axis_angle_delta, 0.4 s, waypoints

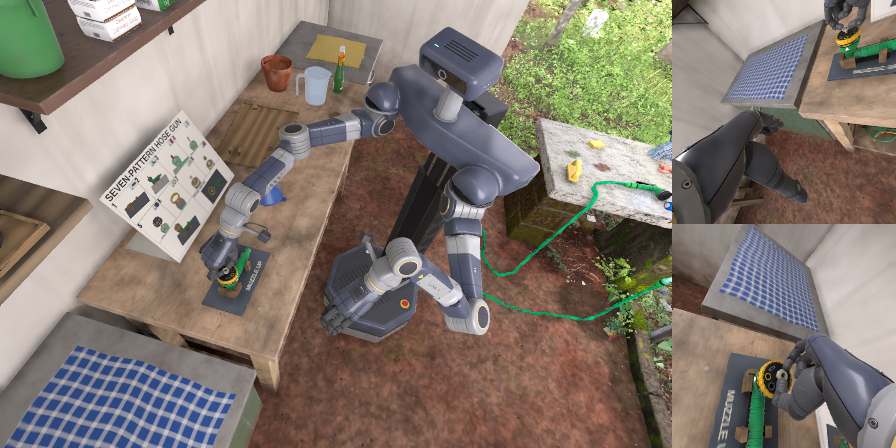R 719 7 125, 0 0 -100, 93 37 0, 5, tips 18 32 107, 18 60 108, 6 44 65, -10 41 58, -22 41 52. L 490 277 172, 0 0 -100, -100 0 0, 96, tips 15 12 123, 21 -106 124, 4 -106 125, -13 -107 122, -28 -104 102. Base. Camera 749 499 982, -38 -47 -80, -86 50 11

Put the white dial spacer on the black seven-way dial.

right position: 0.0 0.1 -0.8; gripper: 0.2; thumb: 0.0 0.1 -0.2; index: 0.0 -0.2 0.0; middle: 0.0 0.0 0.0; ring: 0.0 0.1 0.0; little: 0.1 -0.1 0.1
left position: 0.0 0.0 0.0; rotation: 1.00 -0.01 0.03 0.1
base: 0.0 0.0 0.0
